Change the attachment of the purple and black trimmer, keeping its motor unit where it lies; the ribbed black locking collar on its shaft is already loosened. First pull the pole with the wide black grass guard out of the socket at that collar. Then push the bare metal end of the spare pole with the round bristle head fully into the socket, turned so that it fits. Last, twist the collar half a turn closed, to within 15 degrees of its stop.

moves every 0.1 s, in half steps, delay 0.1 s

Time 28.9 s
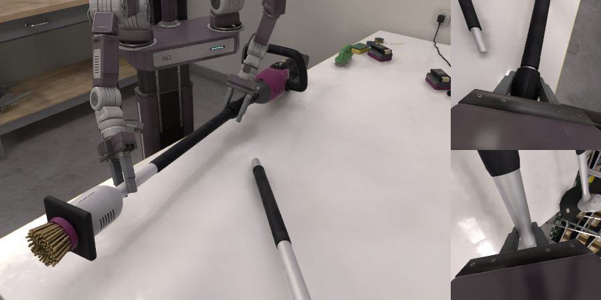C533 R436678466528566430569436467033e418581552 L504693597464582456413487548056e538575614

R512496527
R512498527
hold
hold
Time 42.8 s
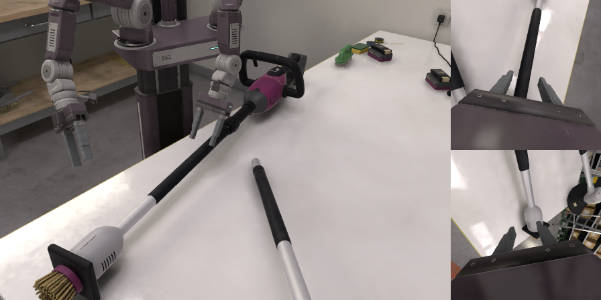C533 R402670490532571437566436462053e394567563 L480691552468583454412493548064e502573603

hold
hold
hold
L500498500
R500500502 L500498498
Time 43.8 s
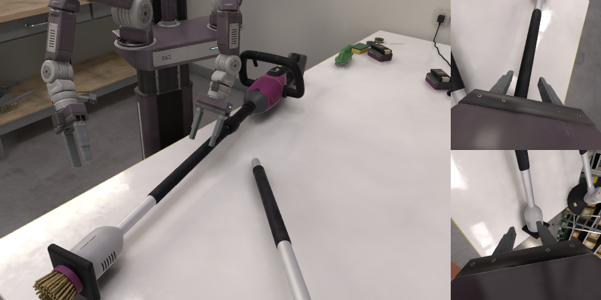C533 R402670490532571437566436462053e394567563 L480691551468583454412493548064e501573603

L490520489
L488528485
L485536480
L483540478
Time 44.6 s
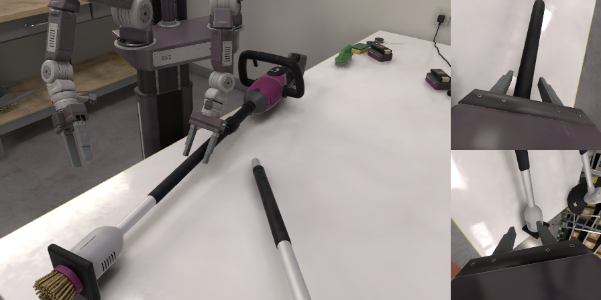C533 R402670490532571437566436462053e394567563 L474704543468583454412493548064e497588599

L493518491
L497510494
L500504498
L500500502
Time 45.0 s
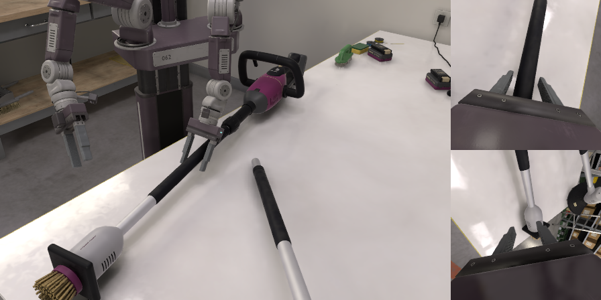C533 R402670490532571437566436462053e394567563 L472708541468583454412493548064e496593598

hold
L501498504500500500460
L500498502500500500460
L500498502500500500460
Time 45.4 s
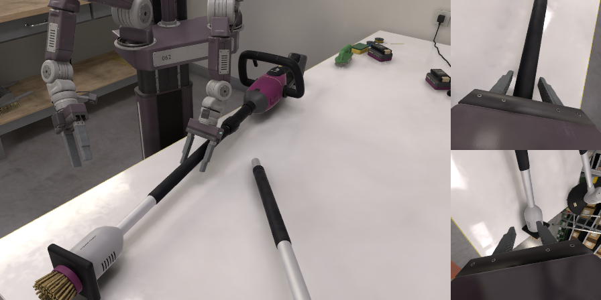C533 R402670490532570437566436462053e394567563 L472709541468583454412493548064e496594598

L500498502498500500460
L499498504498500500463
hold
hold
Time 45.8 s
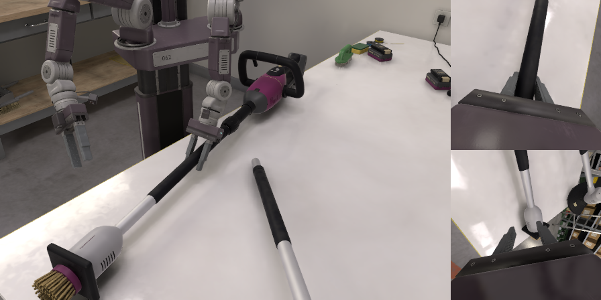C533 R402670490532571437566436462053e394567563 L472709541468583454412493548038e496594598

hold
L501488504
L503474504496500501500
L508452501494500503500
L516428496492498503500
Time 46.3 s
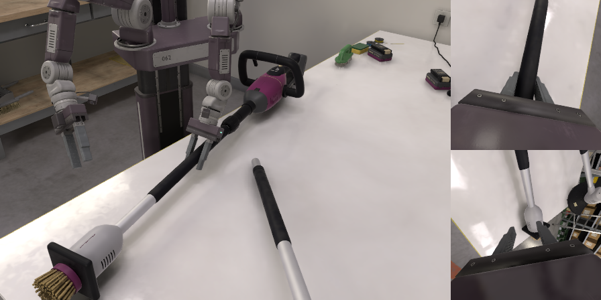C533 R402671489532571437566436462053e394567563 L473708541468582453412493548038e496593598

L527414494490496503500
L539402493491496505500
L552408485490494503500
L564422477492492503500
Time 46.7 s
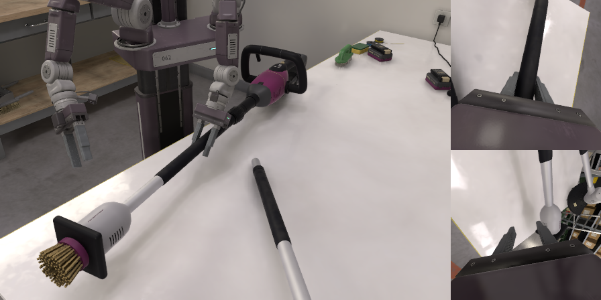C533 R402670490532571437566436462053e394567563 L478694540467579449412493546038e501581600

L573440474494490503500
L581446471494490501500
L585454471494490501500
L585458473496490501500
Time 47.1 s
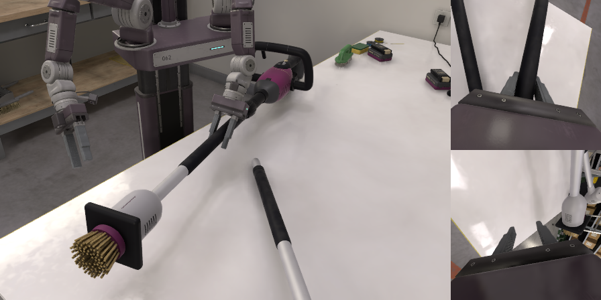C533 R402670489532571437566436462053e394567563 L495682534469576443408493540038e509575603

L587462474496488501500
L587464474494488499500
L590468478494488499500
L590470480496490501500
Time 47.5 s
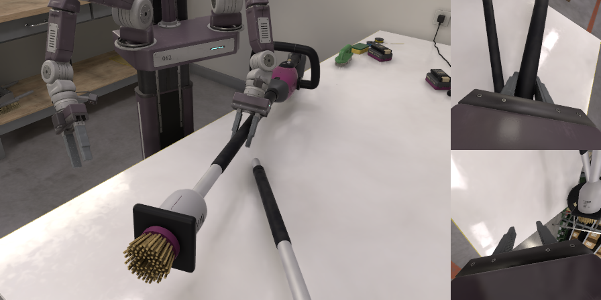C533 R402670490532571437566436462053e394567563 L513677527474575440406493532038e518574605

L592472480496488501500
L592474480496488499500
L593478484496488499500
L593480484496488499500
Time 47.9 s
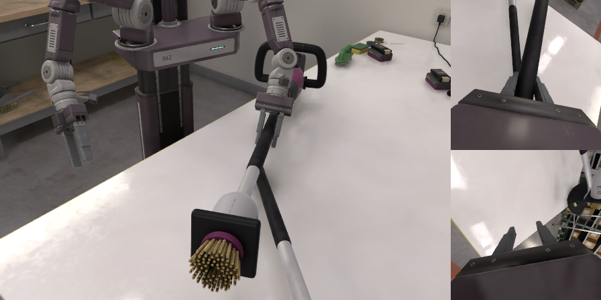C533 R402670489532571437566436462053e394567563 L532675522479575437403493524038e527578607

L591484486496490499500
L589488486498490498500
L575494490498492498500
L559500492498494498500
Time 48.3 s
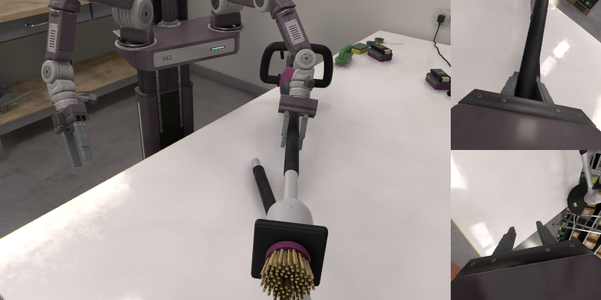C533 R402670490532571437566436462053e394567563 L551675518484575436402493516038e534585608

L538504495498496498500
L522508497498498498500
L508508501
L502504502498500498500
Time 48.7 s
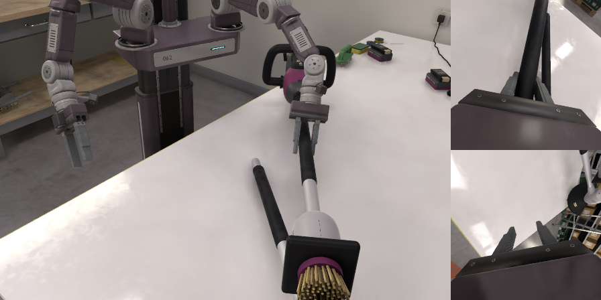C533 R402670489532571437566436462053e394567563 L558679516486576436401492513038e538595608

L498498502
L498498502
hold
hold
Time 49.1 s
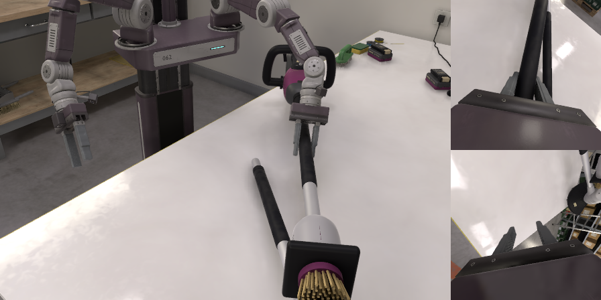C533 R402670490532570437566436462053e394567563 L558680516486576436401493513038e538598608

L501490506500500500500
hold
hold
hold
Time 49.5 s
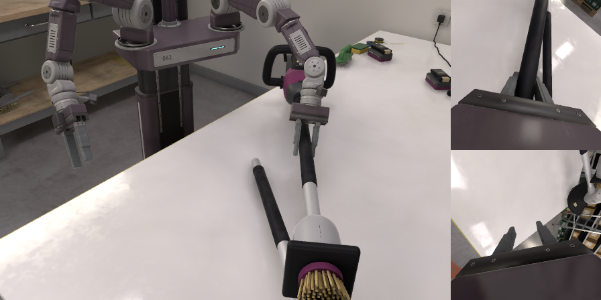C533 R402670490532571437566436462053e394567563 L558680516486576436401492513038e538598608

L499488508
hold
hold
hold
L499486510
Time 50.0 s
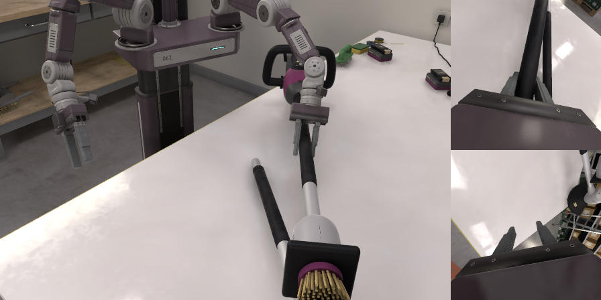C533 R402670489532571437566436462053e394567563 L558680516486576436401492513038e538597608

hold
L499486508
hold
hold
L499496504500500500540
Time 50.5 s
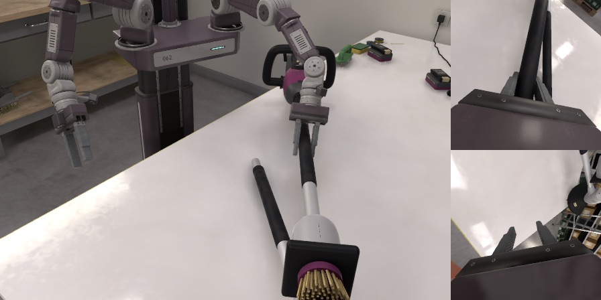C533 R402670490532571437566436462053e394567563 L558680517486576436401492513038e538596608

L499496504500500500540
L499496506500500500540
L499502506500500500524
L501506504
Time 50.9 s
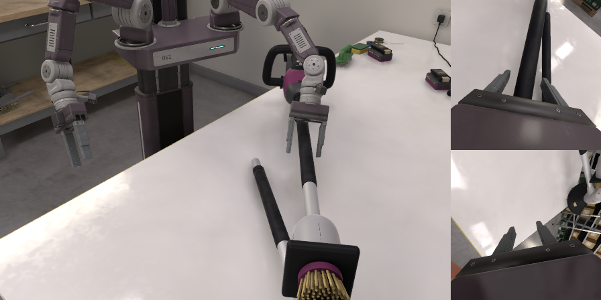C533 R402670490532570436566436462053e394567563 L558679517486576436401492513078e538597608

hold
L501500506
L501496508
L502488516498500498500
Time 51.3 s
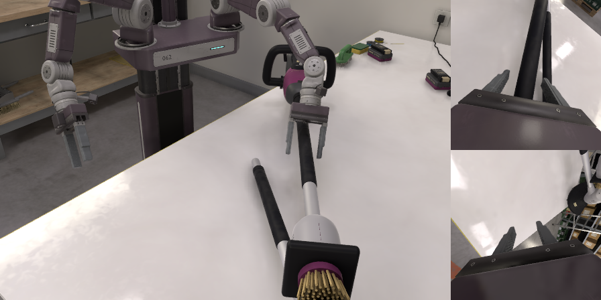C533 R402670490532571437566436462053e394567563 L558680517486575436401492513081e538597608

L506474527
L509456539
L510436545
L508422545
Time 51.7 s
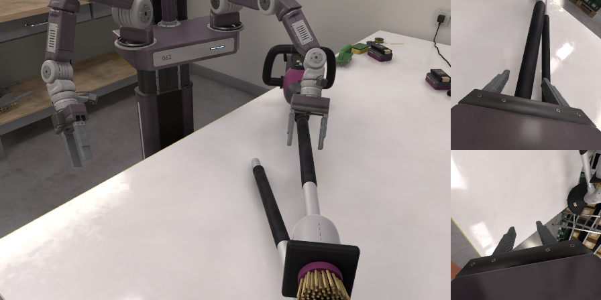C533 R402670490532570437566436462053e394567563 L559673522487575435401493513081e539588610

L505412538
L504410528
L502416516
L501430508
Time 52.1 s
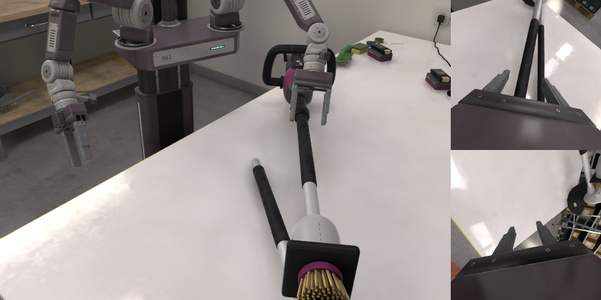C533 R402670490532570437566436462053e394567563 L561655528487575435401494513081e538572616

L501450504
L501470504
L501486504
hold
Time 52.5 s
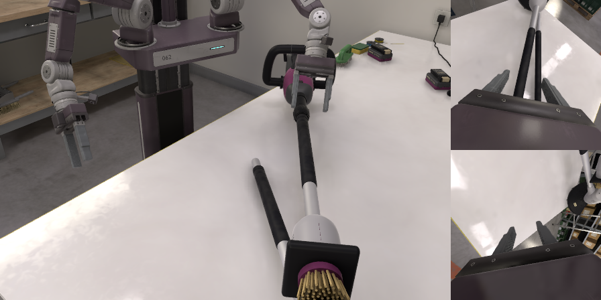C533 R402670490532571437566436462053e394567563 L561647529487575435401493513081e537566619

hold
hold
hold
hold
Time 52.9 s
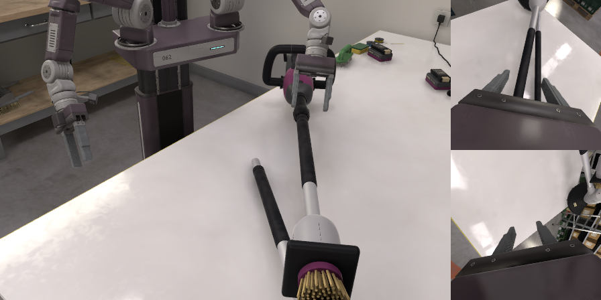C533 R402670490532571437566436462053e394567563 L561646529486575435401493513081e537566619

hold
hold
hold
hold
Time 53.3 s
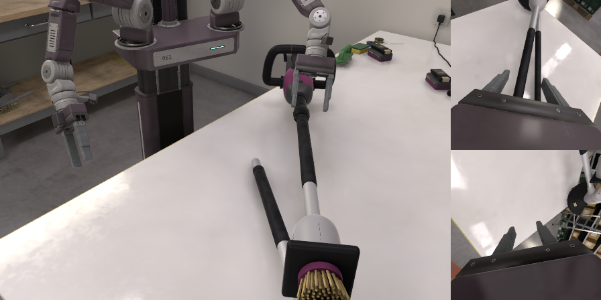C533 R402670490532570437566436462053e394567563 L561646529486575435401493513081e537566619

done
